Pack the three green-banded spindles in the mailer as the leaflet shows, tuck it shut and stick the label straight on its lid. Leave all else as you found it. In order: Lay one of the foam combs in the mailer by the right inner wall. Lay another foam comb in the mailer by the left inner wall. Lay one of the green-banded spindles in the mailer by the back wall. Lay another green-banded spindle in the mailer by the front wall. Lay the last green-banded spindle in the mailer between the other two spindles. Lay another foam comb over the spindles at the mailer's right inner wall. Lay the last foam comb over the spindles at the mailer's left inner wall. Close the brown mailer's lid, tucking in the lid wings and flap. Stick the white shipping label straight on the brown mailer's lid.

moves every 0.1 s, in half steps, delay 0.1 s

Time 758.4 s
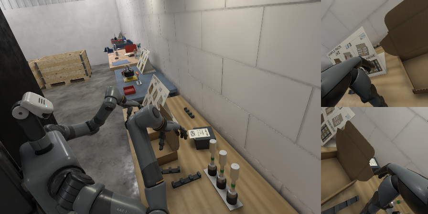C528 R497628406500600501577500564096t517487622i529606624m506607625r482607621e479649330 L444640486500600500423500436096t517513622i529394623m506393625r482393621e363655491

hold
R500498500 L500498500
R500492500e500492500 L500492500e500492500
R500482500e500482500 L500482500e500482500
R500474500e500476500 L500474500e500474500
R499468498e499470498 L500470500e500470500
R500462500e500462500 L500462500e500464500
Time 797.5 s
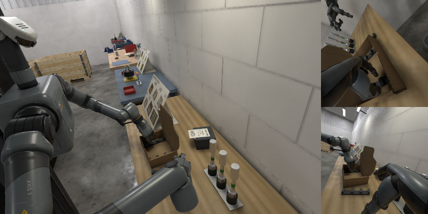C528 R498643374472581552544462582096t517487622i529606624m506607624r487540567e428592287 L464665460523591534447483583015t517475623i526431625m506456566r487457559e363611505

R549514477528534527500 L487402492484492506500t500501500m500500505r500501504e495478518
R550516471528532527500 L476406497470486508500m500500506r500502506
R553516467529532526500 L462424523460482512500m500500506r500501505
R555516463529534526500e503530522 L451442549458480513500t500501500m500500504r500501504
R554516459528534527500 L444462574463482513500m500500503
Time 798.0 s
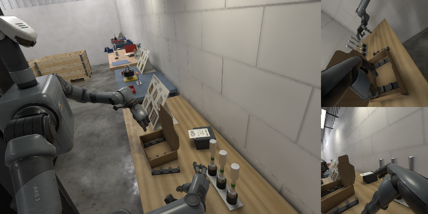C528 R513646368474554580576460551096t517487622i529606624m506607624r487540567e427604294 L457642461514598513438498579016t516476623i526430625m506456573r487460565e358603511

R556516455528532527500 L439480589466484511500e406446515
R560514450527532525500e507534536 L441492595471486510500e413454503
R561516444528534527500 L444502596475488509500
R563518439528534527500 L451506586478490507500
R566514434528534527500e526518535 L460508573484492506500
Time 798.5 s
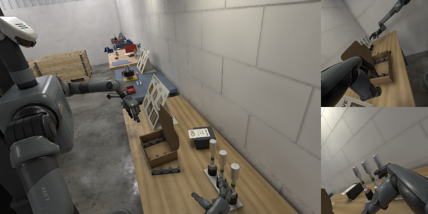C528 R530650355491525596596475515096t517487622i529606624m506607624r487540567e430612302 L440638484506599486428514568016t516476623i526430625m506456575r487460566e335591513

R569514430528534527500 L470508556489494505500
R565516435527532525500 L480506538492496503500
R558512464521526520500 L491502518497498502500
R547508498514518514500
R530504523507510507500
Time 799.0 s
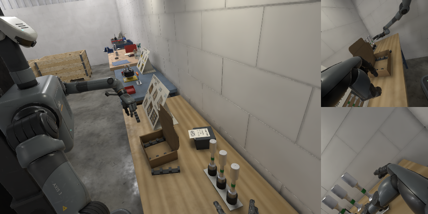C528 R547653341513503599599496487096t517487622i529606624m506607624r487540567e439613312 L434639494504598478425518564016t516476623i526430625m506456575r487460566e328589511

R514500532
R504498521
hold
hold
hold
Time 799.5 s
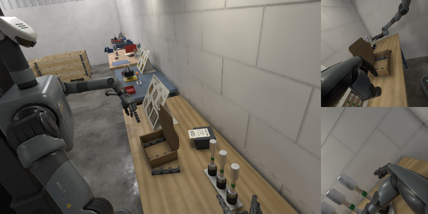C528 R551653346517500598598500483096t517487622i529606624m506607624r487540567e441614315 L434639494504598479425517564016t516476623i526430625m506456575r487460566e328589511

hold
hold
R500498500
hold
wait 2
R504496521t500505502i500495501m500494500
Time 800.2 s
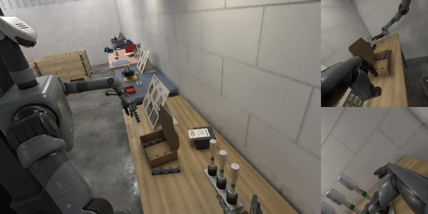C528 R551653346517500598598500483096t517487622i529606624m506607624r487540567e441614315 L434639494504598479425517564016t516476623i526430625m506456575r487460566e328589511

R508492540501500502500t500511502i499490501m500488500
R508494548t500511501i499488500m500488500
R507498543t500511500i499488500m500488500
R507500536t500511500i499488500m500488500
R507498529t500512500i499487500m500488500 L500500500
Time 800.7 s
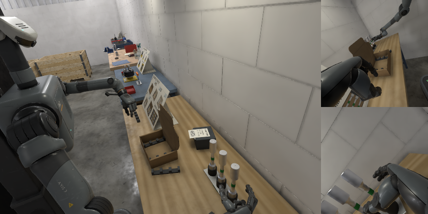C528 R553652356517500598598501483074t517501623i528591624m506592624r487540567e440616317 L434639494504598479425517564016t516476623i526430625m506456575r487460566e328589511

R504498517t500513500i499488500m500488500
Rt500512500i499488500m500488500
Rt500510500i499488500m500488500
Rt500509500i500495500m500490500
Rt500508500i500496500m500495500
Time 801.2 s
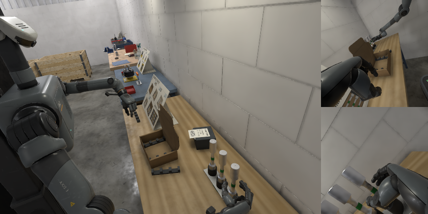C528 R553652359517500598598501483037t517518624i526571625m506573625r487540567e440617318 L434639494504598479425517564016t516476623i526430625m506456575r487460566e328589511

Rt500503500i500498500m500497500
Rt500503500
R499500498t500504499i500497499m500496499
R496500498t500503500i500497500m500497500
R496502498499502498500t500504500i500496500m500496500
Rt500503500m500496500
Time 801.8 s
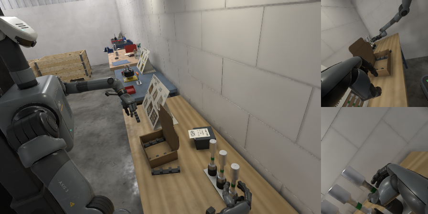C528 R553652359517500598598501483025t517525623i525568624m506567624r487540567e440617318 L434639494504598479425517564016t516476623i526430625m506456575r487460566e328589511

Rt500504500i500496500m500496500
Rt500504500i500496500m500496500
Rt500504500i500496500m500496500
Rt500504500i500496500m500496500
Rt500502500i500496500m500496500
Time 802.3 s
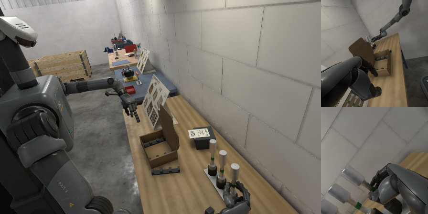C528 R553652359518500598598500482014t517531624i525562624m506561624r487540567e439617318 L434639494504598479425517564016t516476623i526430625m506456575r487460566e328589511

Rt500499500i500496500m500501500
Rt500505499i500498499m500498499
Rt501517495i500494498m500493497r500500498
Rt503527489i499489495m500488494r500500497
Rt504529487i499486494m500486493
Rt504528488r500500497
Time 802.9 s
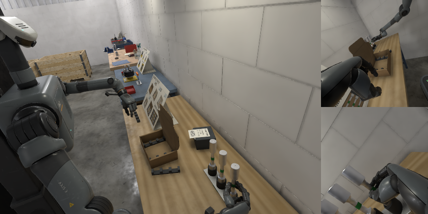C528 R553652359518500598598500482009t517534623i525559624m506559624r487540565e439617318 L434639494504598479425517564016t516476623i526430625m506456575r487460566e328589511

Rr500500497
hold
Rr500500497
R500496500
R500484500501498502500
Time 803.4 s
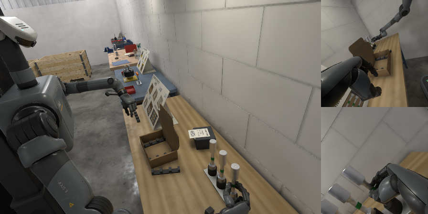C528 R553652359518500598598500482008t516534623i525558624m506559624r487540560e439617318 L434639494504598479425517564016t516476623i526430625m506456575r487460566e328589511

R500470500r500501498e496490479
R501450502e490488471
R498438501e485488467
R497436502r500501499e487486466
R497446502e492484470
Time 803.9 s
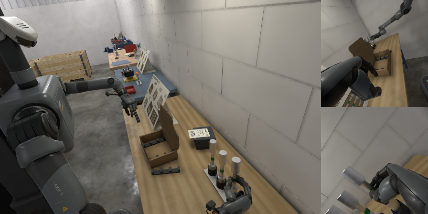C528 R553642359518500598598501482008t516534623i525558624m506559624r487541558e437615312 L434639494504598479425517564016t516476623i526430625m506456575r487460566e328589511

R498470501502500499500
hold
hold
R497494499
hold
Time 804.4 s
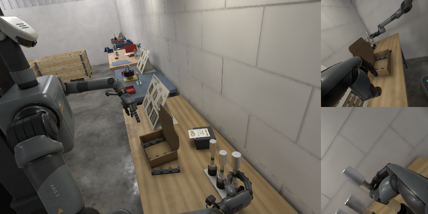C528 R553637359518500598598501482008t515534623i525558624m506559624r487542557e435613308 L434639494504598479425517564016t516476623i526430625m506456575r487460566e328589511

Rt506528488m500486493r500501499
hold
hold
hold
hold
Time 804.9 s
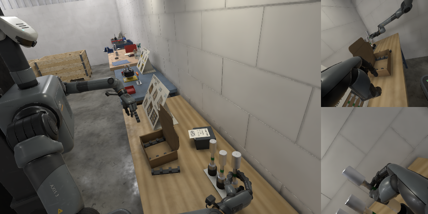C528 R553637359518500598598500482008t516534623i525558624m506559624r486543556e435613308 L434639494504598479425517564016t516476623i526430625m506456575r487460566e328589511

R483486489495494503500
R468480481487488506500
R451486487479480512500
R441496501471472517500
R437498511466470518500
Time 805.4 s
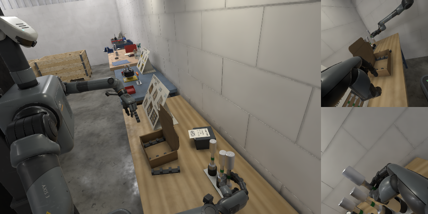C528 R545636356506513599600506494008t516534623i525558624m506559624r486543556e433606299 L434639494504598479425517564016t516476623i526430625m506456575r487460566e328589511

R437498513465470519500e509410448
R436500519462470518500t507528488e515404458
R438500522461472517500e520408472
R440498526458474513500e522408483
R441498530459474511500e526410492
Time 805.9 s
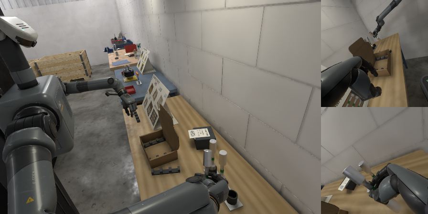C528 R527638361475546585596524515008t517534623i525559624m506558624r486543556e435583287 L434639494504598479425517564016t516476623i526430625m506456575r487460566e328589511

R441500537458476509500
R441500542456478506500
R443498548454478500500
R442500553455480497500
R443500562456482491500
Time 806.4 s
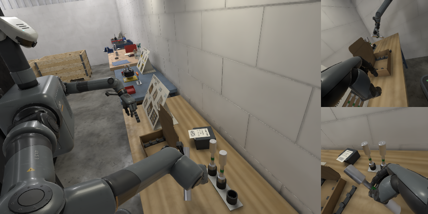C528 R510640371457574551590536522008t518535623i525559624m506558624r486543556e442563287 L434639494504598479425517564016t516476623i526430625m506456575r487460566e328589511

R446502570457484483500
R449502578459486475500
R447502583463488470500
R451500588468490463500t504527488i499484494
R454502593475492459500
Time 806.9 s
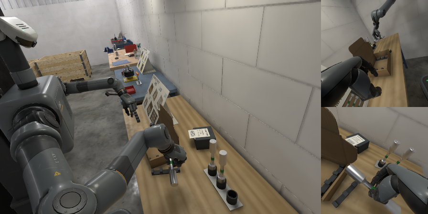C528 R495643390472595513595525521008t519535623i525560624m506558624r486543556e449573293 L434639494504598479425517564016t516476623i526430625m506456575r487460566e328589511

R456504597482492455500
R459504597488492453500
R465506598495492450500e521578592
R467506599501492451500e514566592
R469508598508492451500t502527488m500487494e507556589
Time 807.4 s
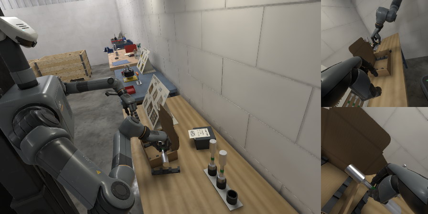C528 R485646416516599500595484526008t519534623i525559625m506558624r486543556e457598315 L434639494504598479425517564016t516476623i526430625m506456575r487460566e328589511

R474508594514492452500e501546584
R477508592518492454500e496538580
R481508587519492456500e494532577
R490516574519492463500e492524563
R500524558517492474500e492516549
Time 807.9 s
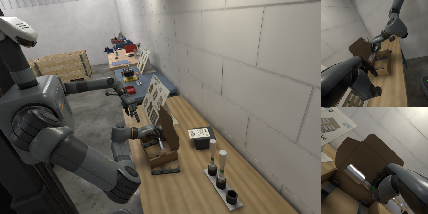C528 R480649442556582515577442526008t518534623i525558624m506557624r486543556e457611339 L434639494504598479425517564016t516476623i526430625m506456575r487460566e328589511

R508528533510496486500e494510531
R512528511
R509516499
R502502496
hold
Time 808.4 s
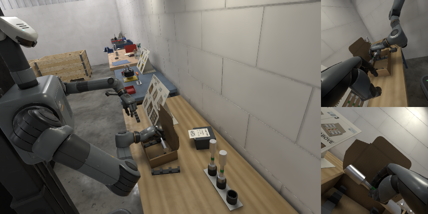C528 R482656449562575522571434524008t518533623i525558624m506557624r486543556e455614347 L434639494504598479425517564016t516476623i526430625m506456575r487460566e328589511

hold
hold
hold
hold
R499496498
hold
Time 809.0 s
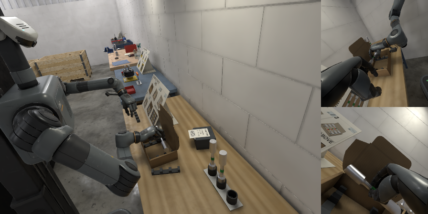C528 R482655449562575522571434524008t518533623i525558624m506557624r486543556e455614347 L434639494504598479425517564016t516476623i526430625m506456575r487460566e328589511

hold
R511510502493492497500
R522524507488486493500
R519536507491490494500t502529488i499486494m500489494
R511540505496494498500
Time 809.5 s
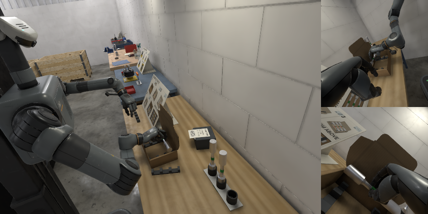C528 R486660450563575521568434532008t518533623i524558624m506557624r486543556e456613347 L434639494504598479425517564016t516476623i526430625m506456575r487460566e328589511

R503540501e495504511
R500532500e494504513
R499524498e494506509
R499520498
R497510499
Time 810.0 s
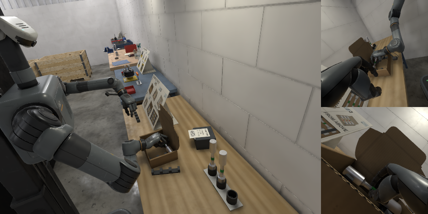C528 R487670450563574522567434534008t517533624i524558624m506557624r486543556e454614350 L434639494504598479425517564016t516476623i526430625m506456575r487460566e328589511

hold
hold
hold
R499494498
R497488499
R498486501
